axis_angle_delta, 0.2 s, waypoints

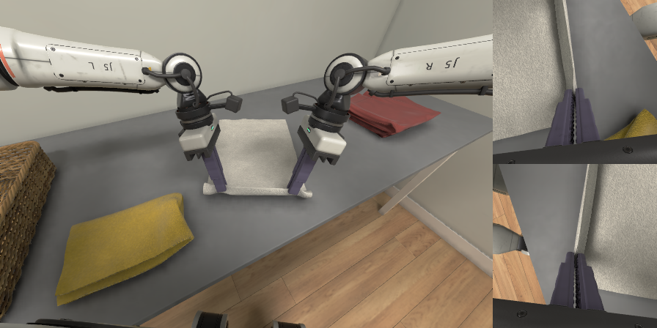R 427 -83 826, -22 19 -96, 97 6 -22, 4. L 418 99 824, -20 -22 -95, -97 -7 22, 4. Base. Head 6 46. Camera 150 8 1184, 69 7 -72, 10 -100 0

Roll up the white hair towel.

right position: 0.9 0.0 -0.3; rotation: -0.04 1.00 0.00 8.5; gripper: 0.1
left position: 0.8 0.1 -0.2; rotation: -0.04 1.00 0.00 8.5; gripper: 0.0
base: 0.0 0.0 0.0
